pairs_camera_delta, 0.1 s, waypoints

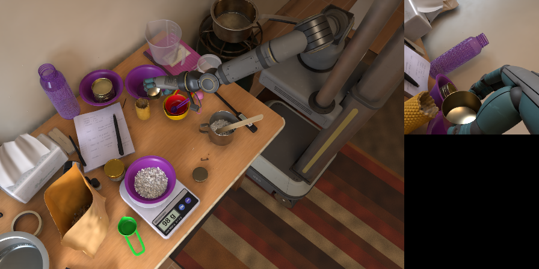R -159 -146 1167, -51 18 84, -85 -27 -46, 42, tips 13 9 105, 17 64 105, 4 63 106. Camera 1121, 4 -45 -89

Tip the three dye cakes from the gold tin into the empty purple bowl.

position x=+8 y=+17 z=-6 rotation rx=-6.2 ry=+1.7 rz=+3.3 grip=-14 thumb thumb_x=+1 thumb_y=+17 thumb_z=-2 index index_x=+0 index_y=-11 index_z=-2 middle middle_x=+0 middle_y=-7 middle_z=-2
